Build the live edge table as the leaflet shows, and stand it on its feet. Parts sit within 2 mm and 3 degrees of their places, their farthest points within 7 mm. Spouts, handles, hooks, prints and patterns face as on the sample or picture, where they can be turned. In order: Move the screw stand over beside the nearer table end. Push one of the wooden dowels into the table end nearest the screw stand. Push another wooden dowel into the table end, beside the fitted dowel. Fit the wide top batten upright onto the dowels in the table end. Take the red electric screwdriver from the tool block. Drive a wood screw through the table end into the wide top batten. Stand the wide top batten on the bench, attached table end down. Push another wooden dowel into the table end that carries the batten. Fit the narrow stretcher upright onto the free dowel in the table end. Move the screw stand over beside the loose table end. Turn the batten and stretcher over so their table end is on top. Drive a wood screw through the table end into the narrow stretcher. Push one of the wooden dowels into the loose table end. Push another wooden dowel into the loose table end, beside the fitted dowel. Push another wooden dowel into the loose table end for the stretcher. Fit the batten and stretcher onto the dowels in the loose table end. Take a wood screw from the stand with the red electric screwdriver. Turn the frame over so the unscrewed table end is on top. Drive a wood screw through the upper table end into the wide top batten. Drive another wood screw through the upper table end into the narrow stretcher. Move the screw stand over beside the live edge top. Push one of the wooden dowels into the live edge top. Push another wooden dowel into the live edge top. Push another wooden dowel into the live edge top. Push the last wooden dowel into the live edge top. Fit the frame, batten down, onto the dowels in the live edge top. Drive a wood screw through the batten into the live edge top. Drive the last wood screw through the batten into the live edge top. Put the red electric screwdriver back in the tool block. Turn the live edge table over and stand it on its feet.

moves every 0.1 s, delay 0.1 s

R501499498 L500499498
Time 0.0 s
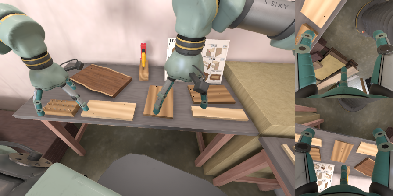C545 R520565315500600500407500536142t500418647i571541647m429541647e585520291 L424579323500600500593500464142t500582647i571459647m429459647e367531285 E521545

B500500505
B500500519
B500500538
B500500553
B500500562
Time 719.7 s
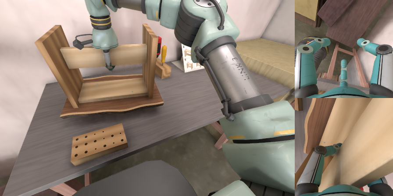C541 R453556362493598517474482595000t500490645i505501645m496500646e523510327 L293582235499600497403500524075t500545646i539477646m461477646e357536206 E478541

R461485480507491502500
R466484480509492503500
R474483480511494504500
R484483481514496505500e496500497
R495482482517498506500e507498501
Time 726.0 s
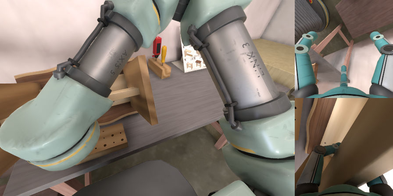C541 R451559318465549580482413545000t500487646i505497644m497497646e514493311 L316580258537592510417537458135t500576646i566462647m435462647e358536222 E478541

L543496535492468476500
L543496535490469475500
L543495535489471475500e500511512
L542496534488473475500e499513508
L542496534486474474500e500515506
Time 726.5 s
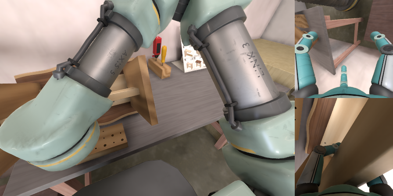C541 R451559318465548580482413545000t500487646i505497644m497497646e514493311 L332578274561577519460550423136t500576646i566462647m434462647e358540227 E478541

L542496534484475473500
L543496535481477472500
L543496535480478471500
L543496536479480471500
L543496535479481470500
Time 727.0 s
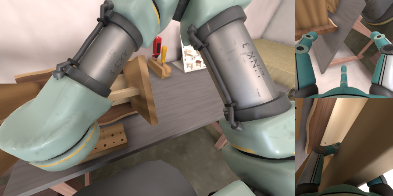C541 R451559318465548580482413545000t500487646i505497644m497497646e514493311 L353576293582550528516527405136t500576646i566462647m434462647e358550228 E478541

L543496536477484470500
L542496536476486469500
L542496536476489469500
L542496535476491469500
L539496532478493472500
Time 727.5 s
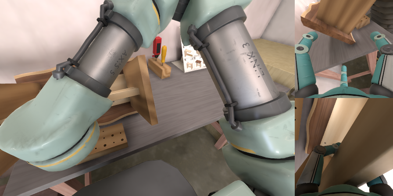C541 R451559318465549580482413545000t500487646i505497644m497497646e514493311 L372575311592518533537477410136t500576646i566462647m434462647e359562233 E478541

L534496527481494475500
L525496519485495481500
L518497512490497487500e503507508
L511497506495498493500e502502506
hold
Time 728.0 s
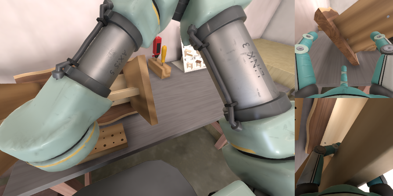C541 R450559318465548580482413545000t500487646i505497644m497497646e514493311 L382574320593499537532448420136t500576646i566462647m434462647e360568235 E478541

hold
hold
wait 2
L503497497
L503496497
hold
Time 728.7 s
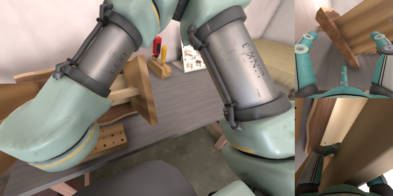C541 R450559318465548580482413545000t500487646i505497644m497497646e514493311 L382574320593499538532448421136t500576646i566462647m434462647e360567234 E478541

hold
hold
L505499501
L507500505
L512501509500500501500e504499513
L515501511e504496513
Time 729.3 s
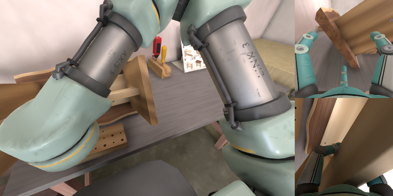C541 R450559318466548580482413545000t500487646i505497644m497497646e514493311 L384574323593499538532448421136t500576646i566462647m434462647e360568236 E478541

L518500510e503492510
L519499508e502492509
L520497506e501490508
L521497505e501491507
L520496504e501492507
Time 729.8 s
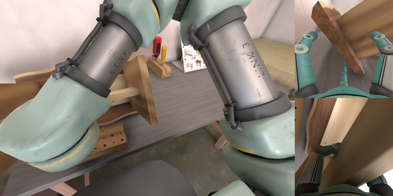C541 R450559318465548580482413545000t500487646i505497644m497497646e514493311 L391575327593500538532448421136t500576646i566462647m434462647e360563238 E478541

L519497503e501493506
L515495499e500494504
L511495496e500494499
L507494494e500495498
L504495494
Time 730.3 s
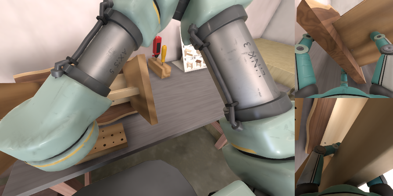C541 R450559318465548580482413545000t500487646i505497644m497497646e514493311 L397574328593500538532448421136t500576646i566462647m434462647e360560237 E478541

hold
hold
hold
hold
hold
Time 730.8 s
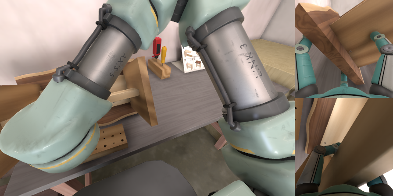C541 R450560318465548580482413545000t500487646i505497644m497497646e513494311 L397574327593500538532448421136t500576646i566462647m434462647e360560236 E478541

hold
Lt500485502i496502500m504502500
Lt500465505
Lt500465504
L503498498t500463499
Lt500461491i499501500m501501500
Lt500460483i499502500
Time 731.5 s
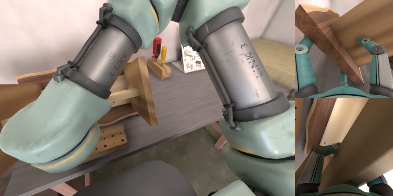C541 R451560318466549580482413545000t500488646i505497644m496497646e514494311 L397574327593499538532448421103t500534650i562463647m438464647e360560237 E478541

Lt500464477i499503500
Lt500470472i499503500
Lt500475470i500504500
Lt500476470i501508501m499502500
Li502513502m499505501
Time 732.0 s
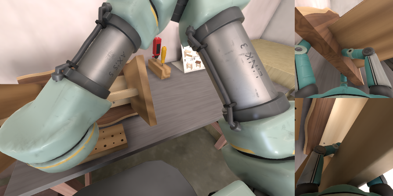C541 R450559318465548580482413545000t500488646i505497644m497498646e513494311 L398574327593499537531447421082t500500631i561459645m439460646e360560237 E478541

Lt500479473i502520502m499510501
Li499522503m500514502
Rt500519487i477491482m526488477 Li496524504m500519502
Rt500486500i510506501m493504500
Rt500470505i514508504m486508504
Rt500466506i523513509m477513509
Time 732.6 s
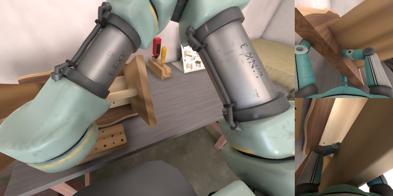C541 R450559318465548580482413545005t500482645i508499644m495498645e514493311 L398574327593499537531447421082t500501631i562461647m438463646e359560237 E478541

R504505500t500466502i522514507m477514508 Li499506500m502503501
Rt500465497i522516505m477516505 Li498509499m503504501
Rt500469495i519516501m483513501 Li500512499m503507501
Rt500480497i519515500m484512500 Li499521500m504513501
Ri518513498m485511498 Li498522502m504519502
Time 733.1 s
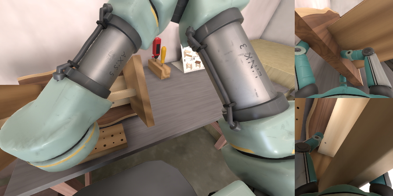C540 R451560318466550580481413546089t500427647i539520653m464519654e513494312 L397575327593499537531447421084t500498629i560458644m439458645e359560238 E478541

Rt500499500i517511496m485510497 Li497523504m504523502
Ri516510495m485510496
Ri512508495m485510495
Rm487508495
hold
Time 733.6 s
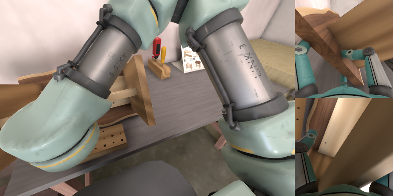C540 R451560318466550580481413546129t500424647i563536647m440535649e513494312 L397574327593499537531447421080t500500630i560460646m439463646e359560238 E478541

Rt500501500
Ri501500500
R502499499t500501500
R502500499
hold
hold
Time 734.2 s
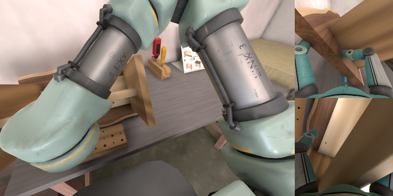C540 R451561318466550580481413546133t500425647i565537646m436537647e513494312 L397574327593499538531447421080t500500630i560460646m439463646e359560238 E478541

hold
R504500497497500498500t500499500i500501500m499501500
R506500495494500496500
R507497492490501495500
R506493489486501494500
R507488485479501491500
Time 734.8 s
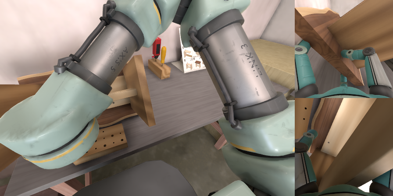C540 R453561316470558575477419553135t500424647i565538646m435538647e516495315 L397574327593499538531447421080t500500630i560460646m439463646e359561238 E478541

R507483483474500489500
R507475483470500487500
R507467484468501487500
R507457486469504489500e513499500
R508449488471509492500e508493493
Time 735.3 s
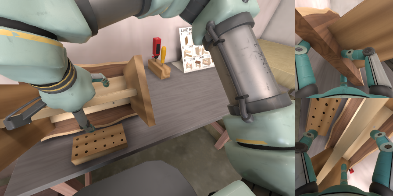C540 R456549307486591539466459585135t500424647i565538646m435538647e525495318 L397574327593499538531447421080t500500630i560460646m439463646e359560238 E478541

R511446489475516495500
R513444490478524497500
R516447489482531499500 L500497499
R518450488484536500500
R520452488485539500500
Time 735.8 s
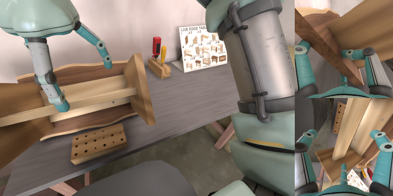C540 R461526302498600509496491599135t500424647i565538646m435538647e529487311 L397573327593499538531447421080t500500630i560460646m439463646e359560238 E478541

R521454488485540500500
R520458489485540499500
R518463491485539497500
R516471493486539495500
R514478496486539493500
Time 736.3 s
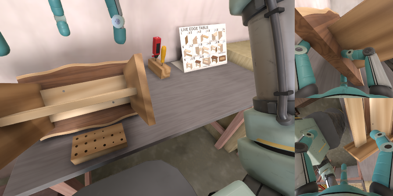C540 R470506296498599483561514578135t500424647i565538646m435538647e533481305 L397573327593499537531447421080t500500630i560460646m439463646e359560238 E478541

R513485498485538492500
R512489500485538491500
R511492500485538491500
R511493500485538490500e508513518
R511493501485538489500e509515520
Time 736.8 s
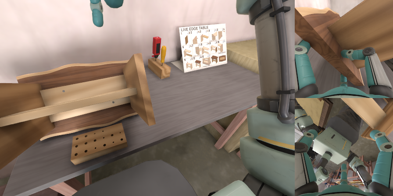C540 R475500296495592462596515523135t500424647i565538646m435538647e537483309 L397573327593499537531447421080t500500630i560460646m439463646e359560238 E478541

R511494502484537488500e510515519
R509496504484537486500
R508498505483536484500
R507499507482535483500
R507500508482534483500
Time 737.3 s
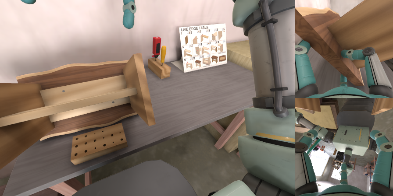C540 R478498297488583446595494470135t500424647i565538646m435538647e542489316 L397573327593499537531447421080t500500630i560460646m439463646e359560238 E478541

R507500509482534483500
R507500508483532483500
R505500505488522488500
hold
hold
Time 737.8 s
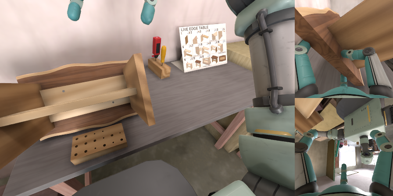C541 R480498301478572434568462437135t500424647i565538646m435538647e549494321 L397573327593499537531447421080t500500630i560460646m439463646e359560237 E478541

hold
R501499498500500500500
R502499499
R503500501496506496500
R505500505490517490500
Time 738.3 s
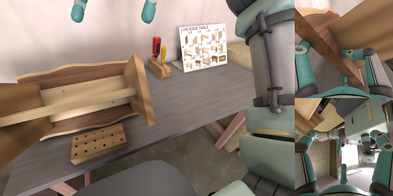C540 R480498301478571433565460436135t500424647i565538646m435538647e549494321 L397573327593499537531447421080t500500630i560460646m439463646e359560237 E478541

R506500510483526484500e516506504
R507500512480529480500
R507500514478529479500
R507500514477528478500
R507501515476528478500
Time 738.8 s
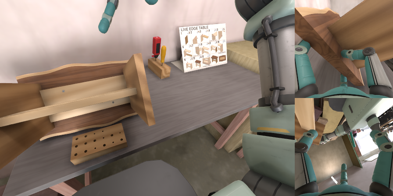C541 R482498307467557425518426435135t500424647i565538646m435538647e557497322 L397573327593499537531447421080t500500630i560460646m439463646e359560237 E478541

R507501514476528478500
R507501515476527478500
R508501516475526478500
R508502519474525478500e517504498
R508504521473524478500e515504499
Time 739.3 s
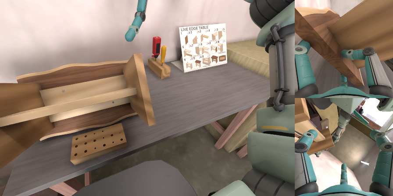C541 R485499316450540423463410478135t500424647i565538646m435538647e567499322 L397573327593499538531447421080t500500630i560460646m439463646e359560237 E478541

R508506523472522478500e513505500
R508507525471521479500
R508508526470521479500
R508509527470521479500
R509512527469520479500e513513504
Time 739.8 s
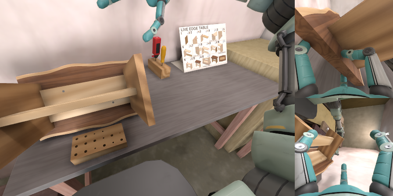C541 R487502327436525427438428530135t500424647i565538646m435538647e575502321 L397573327593499537531447421080t500500630i560460646m439463646e359560237 E478541

R509517528469519480500e516522508
R509526530469517481500e515527511
R510535532469516483500e515531512
R510545534469515484500e513531512
R511552536468514485500
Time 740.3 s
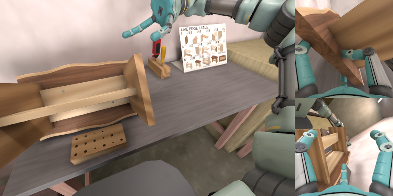C541 R491515342423512437437474573135t500424647i565538646m435538647e583513325 L397573327593499538531447421080t500500630i560460646m439463646e359560237 E478541

R511556537468513486500
R511558537469513487500e504534513
R511559536470513487500e503535512
R510558534470513487500
R509560530474512488500
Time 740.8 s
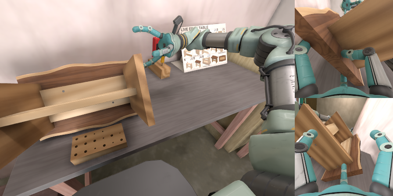C541 R495542360412501452454528584135t500424647i565538646m435538647e585528330 L397573327593499538531447421080t500500630i560460646m439463646e359560237 E478541

R507561524479509490500
R505560517485507493500
R503555509491504496500
R501545503
R500532500e495526506
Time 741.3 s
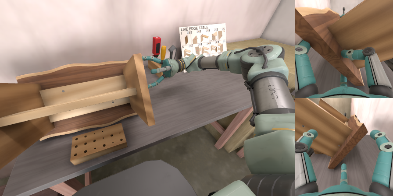C541 R497571368408500460466551579135t500424647i565538646m435538647e583541334 L397573327593499538531447421080t500500630i560460646m439463646e359560237 E478541

R500518499e497517503
hold
R500501498
hold
hold
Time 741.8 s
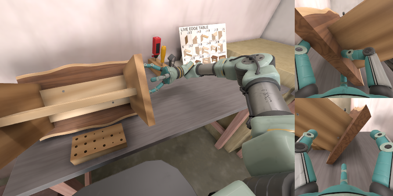C541 R497575368408500461466551579135t500424647i565538646m435538647e583545335 L397573327593499538531447421080t500500630i560460646m439463646e359560237 E478541

hold
hold
hold
R499497498
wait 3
R496499498499501500500
R492500497498502499500
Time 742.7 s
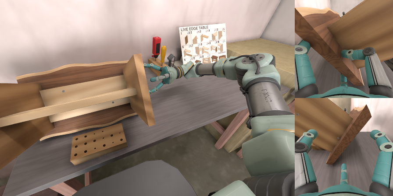C541 R497574368408500461466551579135t500424647i565538646m435538647e583545335 L397573327593499538531447421080t500500630i560460646m439463646e359560237 E478541

R486500495498503498500
R483500493498503498500
R481500491
R481499491
R482498492500501500500
